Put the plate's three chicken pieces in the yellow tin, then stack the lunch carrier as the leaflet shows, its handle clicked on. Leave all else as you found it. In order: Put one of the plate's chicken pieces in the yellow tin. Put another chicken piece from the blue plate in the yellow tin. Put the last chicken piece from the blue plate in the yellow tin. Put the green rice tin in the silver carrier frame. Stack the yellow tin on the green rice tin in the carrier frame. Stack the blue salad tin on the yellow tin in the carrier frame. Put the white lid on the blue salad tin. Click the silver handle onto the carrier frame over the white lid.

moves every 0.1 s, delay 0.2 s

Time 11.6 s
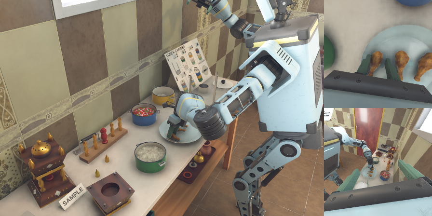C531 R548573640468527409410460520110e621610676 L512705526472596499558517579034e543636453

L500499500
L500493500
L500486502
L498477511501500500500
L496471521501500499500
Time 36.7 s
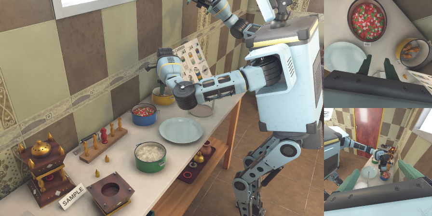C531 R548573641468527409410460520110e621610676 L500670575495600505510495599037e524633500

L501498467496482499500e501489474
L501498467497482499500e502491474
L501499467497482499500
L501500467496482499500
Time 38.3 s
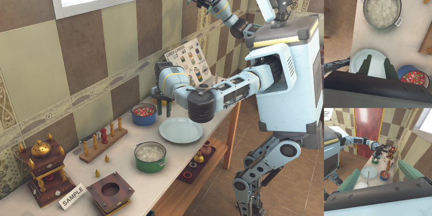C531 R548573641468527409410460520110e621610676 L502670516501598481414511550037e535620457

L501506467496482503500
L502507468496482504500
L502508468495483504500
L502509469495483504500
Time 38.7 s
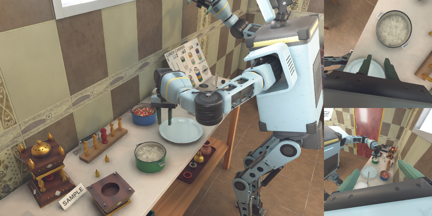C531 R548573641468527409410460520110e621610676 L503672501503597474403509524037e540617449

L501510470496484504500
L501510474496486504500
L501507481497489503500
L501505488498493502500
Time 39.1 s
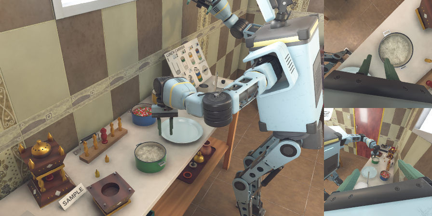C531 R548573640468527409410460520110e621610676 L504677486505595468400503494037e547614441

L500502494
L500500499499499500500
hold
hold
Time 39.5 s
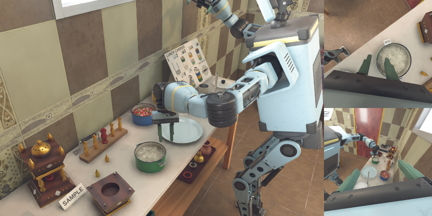C531 R548573640468527409410460520110e621610676 L504679481505594466401500485037e548613440

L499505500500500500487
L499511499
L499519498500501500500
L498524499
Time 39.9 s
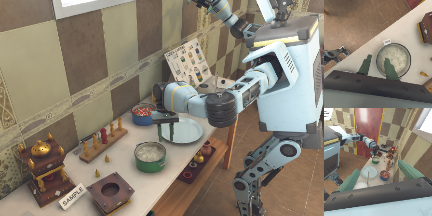C531 R548573640468527409410460520110e621610676 L504680481506594466401500485025e548614441

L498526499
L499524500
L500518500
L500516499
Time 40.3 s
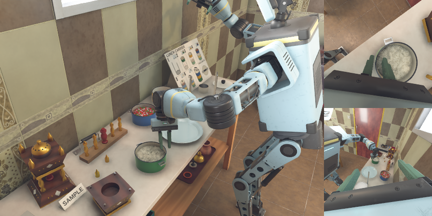C531 R548573640468527409410460520110e621610676 L503690481506594466401500485024e546617442

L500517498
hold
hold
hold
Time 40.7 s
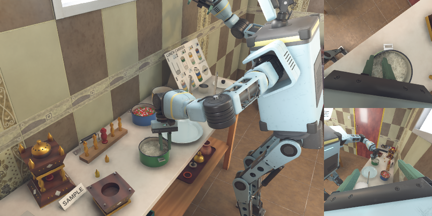C531 R549573641468527409410460520110e621610676 L503691482506594466401501485024e546617443

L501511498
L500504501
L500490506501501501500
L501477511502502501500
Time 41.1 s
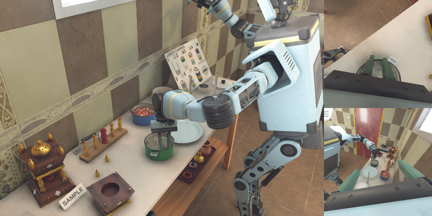C531 R548573641468527409410460520110e621610676 L503691482506594466401501485023e546617443

L504473512505506501500
L509480511508511500500
L512487510510513499500
L513491511510513499500
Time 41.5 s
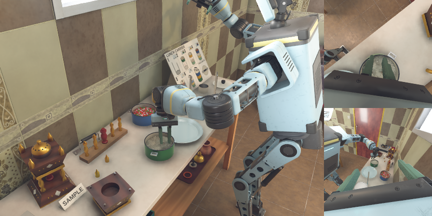C531 R548572640468527409410460520110e621610676 L504683486504595469400501490024e547615442

L513495511510512500500
L512499510509511500500
L509501507506508500500
L505502505503505500500
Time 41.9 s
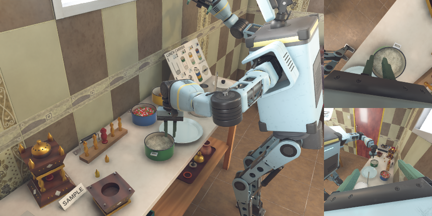C531 R548573640468527409410460520110e621610676 L510679491499599485401501512024e553608436

L502502502502502500500
L501501500
L501500500500500500500
hold
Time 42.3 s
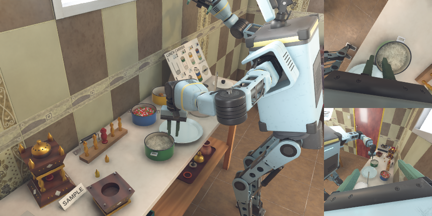C531 R548573640468527409410460520110e621610676 L512679493498600490402500519024e554607435

L500501500
L500505501
L501510503500499500500
L502518506500498500500
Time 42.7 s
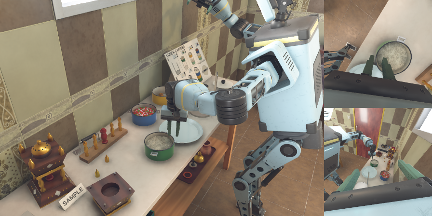C531 R548573640468527409410460520110e621610676 L512679493498599490402500519024e554607435

L502525507500498500500
L502526505
L501524502
L501519501
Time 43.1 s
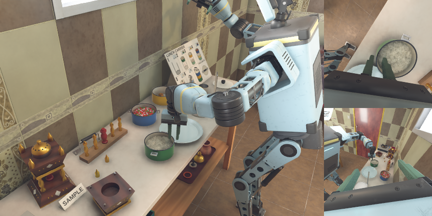C531 R548573640468527409410460520110e621610676 L513687495498600490401500517024e552611437

L500512500
L499506500
L500502500
hold
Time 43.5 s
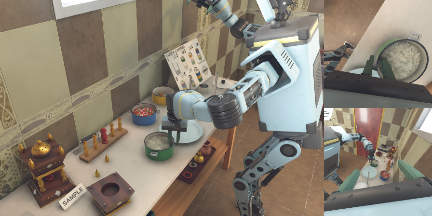C531 R548573640468527409410460520110e621610676 L513695496498600490401500516024e550614439

hold
L500500500500499500476
hold
hold
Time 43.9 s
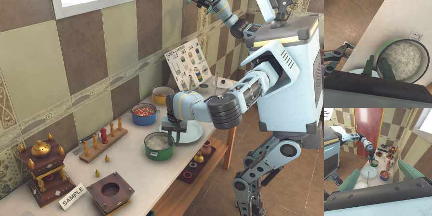C531 R548573640468527409410460520110e621610676 L513695496498600490401500516023e550614439

hold
L500499500
L500493500
L501486502500501500500
L508479513500504501500
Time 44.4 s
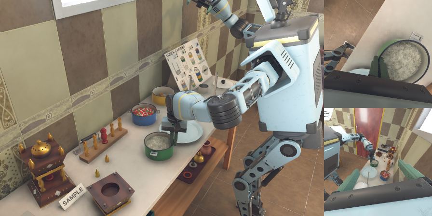C531 R548573640468527409410460520110e621610676 L513695496499600490401500515003e550614438

L517474524500507502500
L523472532501509502500
L525472534501510501500e490503509
L526470534501511501500e487504512
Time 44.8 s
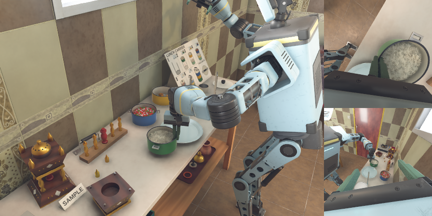C531 R548573640468527409410460520110e621610676 L517688501499599490402501521003e550614439

L525467533501511501500e485505515
L525464531501511501500e483505519
L523461529502511501500
L522460527502511501500
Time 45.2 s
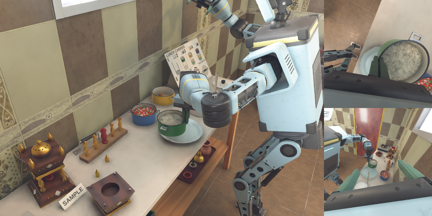C531 R548573640468527409410460520110e621610676 L530673517497600491408501538003e542616447

L521458526501511501500
L520458525501511501500e478492533
L519457525501511501500e478480533
L519456526501510501500e480468534
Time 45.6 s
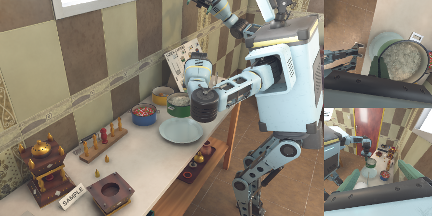C531 R548573640468527409410460520110e621610676 L540656529496600492416501553003e532616460

L519457526501510501500e484460534
L519457528502511501500e489455534
L520460531502511501500e493453535
L520465535501511502500e497451538
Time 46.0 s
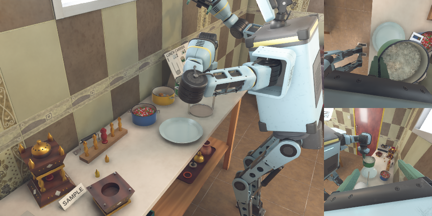C531 R548572640468527409410460520110e621610676 L547640538495600493424501565003e526605471

L521473539501511502500e503449540
L521485543502510501500e507454542
L520497546502510501500e508468545
L517509543501510502500e504485546
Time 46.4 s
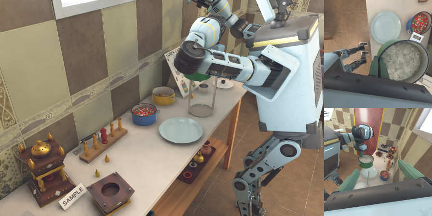C531 R548573640468527409410460520110e621610676 L556626553493600494437501577003e524583489

L513515537501509502500e502497540
L508513527502507501500
L505508516502504500500
L503503507
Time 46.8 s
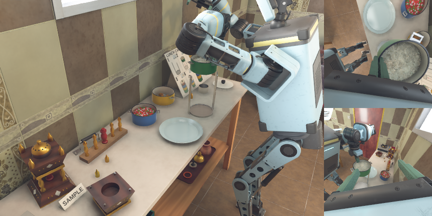C531 R548573641468527409410460520110e620610676 L564629573491599494450500587003e527575512

L501500502
L500498501502500501500
hold
L500499501502500501500
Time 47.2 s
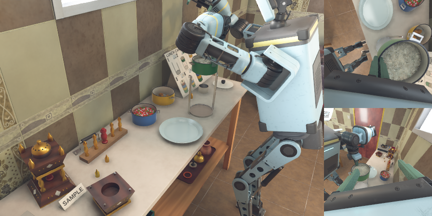C531 R548573640468527409410460520110e621610676 L565631576491599495452500588003e527576514

L501503500502499502500
L503507500502498502500
L503514500
L502520500502499501500
L501522500
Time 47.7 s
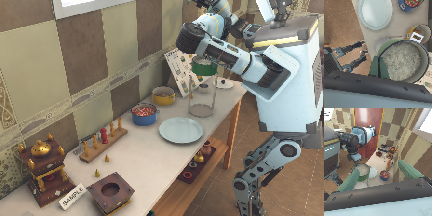C531 R548573640468527409410460520110e621610676 L565633576490599496451498587003e527577515

L500521500
L500516500
L500510500
L500504500
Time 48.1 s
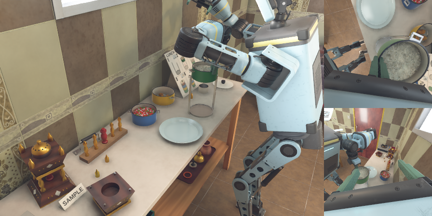C531 R548573641468527409410460520110e621610676 L566644576490599497450498587003e525583516

hold
hold
L500504500
L500510500
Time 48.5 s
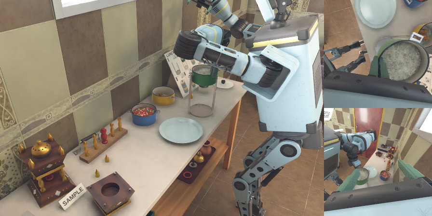C531 R548573641468527409410460520110e621610676 L566647575490599497450498587003e524584517

L501514500
L500520499
L500528498
L500534497e498517510
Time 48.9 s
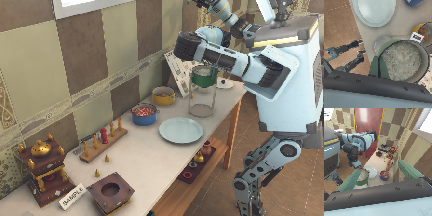C531 R548572640468527409410460520110e621610676 L566649576489599501450494587003e524585516

L500544497e499521514
L500551499
L499544502
L501543499
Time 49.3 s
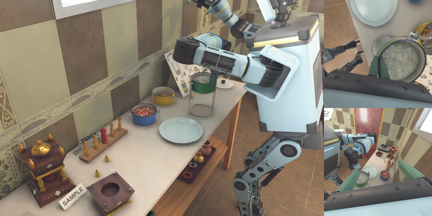C531 R547573641468527409410461520110e621610676 L566666575489599499450495587003e522595520

L501542499e501526508
L500539500e502523507
L500530500e502519505
L500520500e502513503
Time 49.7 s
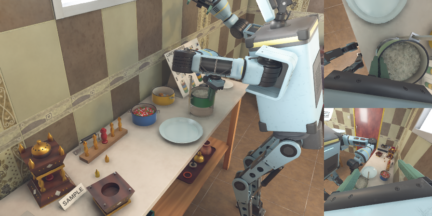C531 R548573640468527409410460520110e621610676 L566685575490599497450498587003e522608523

L500513500e502509502
L500509500e501506501
L501505500
hold
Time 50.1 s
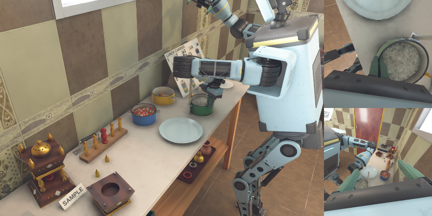C531 R548572640468527409410460520110e621610676 L566694575489599497450497587003e523612525

hold
hold
L500506500500500499521
hold
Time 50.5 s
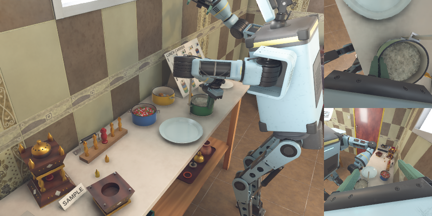C531 R548573640468527409410460520110e620610676 L566694576488599497450497587003e523612525

hold
hold
L500499499
L500493499
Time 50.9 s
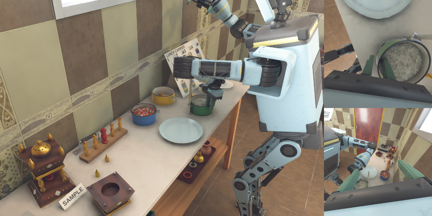C531 R548573641468527409410460520110e620610676 L566696576489599497450498587024e523613525

L499485500500501499500
L498472500501503500500
L496461500501506500500
L492454500501511500500e498466485
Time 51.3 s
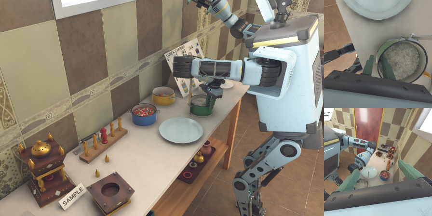C531 R548573641468527409410460520110e620610676 L566691576490599497451497587024e522609523

L489451501501515500500e499464482
L487450502501517500500e500467479
L484451503501518501500
L481451505501518501500
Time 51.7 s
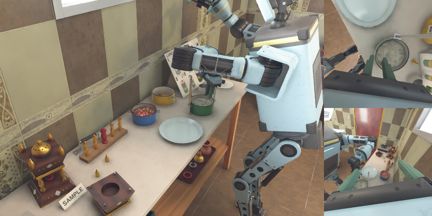C531 R548573640468527409410460520110e621610676 L562670576489599501468495595024e522594515

L478454506501517501500
L472457509501517501500
L467462512501518502500
L462472516501518502500
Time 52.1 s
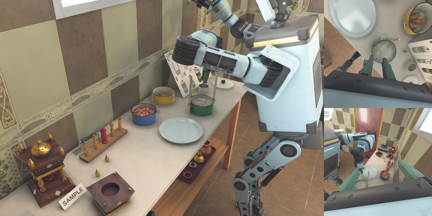C531 R548573640468527409410460520110e621610676 L554651577488599506491493599024e523586508

L458481519501518502500e501497498
L455494521501518503500
L455506523501518503500
L457518524501518503500
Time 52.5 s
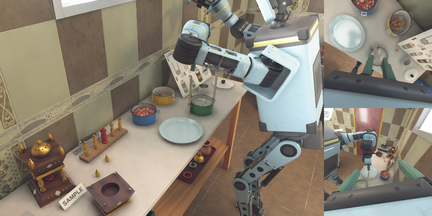C531 R548572640468527409410460520110e621610676 L535637585488599511522491597024e523584504

L459525524502517504500
L462530522502517504500
L464533522501518504500
L466535521501517505500
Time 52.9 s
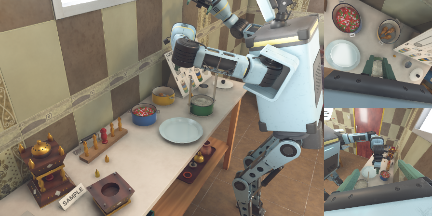C531 R548573641468527409410460520110e621610676 L518644594488598516544491589024e522590508

L467538521501517505500
L468540521501517505500
L470539520501517505500
L472536519501516505500
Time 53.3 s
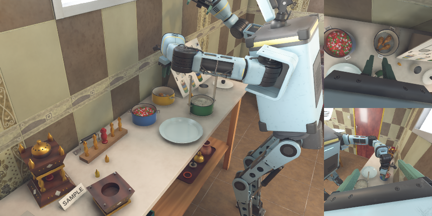C531 R548573640468527409410460520110e621610676 L503659603487597520566493574024e521600516

L475533517501515504500
L481525513501511503500
L488517509501507503500
L495508505
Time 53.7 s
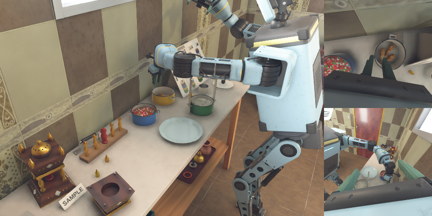C531 R548573641468527409410460520110e621610676 L489676612487596525584497555024e524612528

hold
hold
hold
L501505500
